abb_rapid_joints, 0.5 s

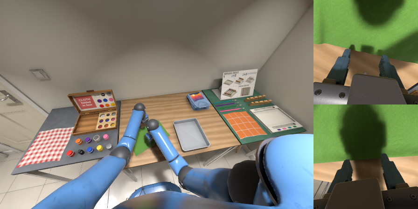R joints -24 8 100 0 -107 -3, 449 -49 68, 2 1 -100, 45 -89 0, 58. L joints -21 33 64 1 -95 -135, 593 12 74, 1 -2 -100, -39 92 -3, 58. Torso joints 720. Base. Camera 109 -14 845, 66 -12 -74, -18 -98 0
T_ROB_R: MoveAbsJ [-24.2,8.0,99.7,0.0,-106.6,-2.8], vmax, fine, tool0;
T_ROB_R: g_MoveTo 57.8;
T_ROB_L: MoveAbsJ [-21.4,32.8,63.5,0.9,-95.1,-135.3], vmax, fine, tool0;
T_ROB_L: g_MoveTo 57.9;
Set_torso [719.8];
Set_base [0.0,0.0,0.0];

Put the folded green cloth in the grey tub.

T_ROB_R: MoveAbsJ [-25.0,9.3,98.0,1.0,-107.3,2.3], vmax, fine, tool0;
T_ROB_L: MoveAbsJ [-21.4,32.5,63.7,-0.3,-96.5,-135.4], vmax, fine, tool0;
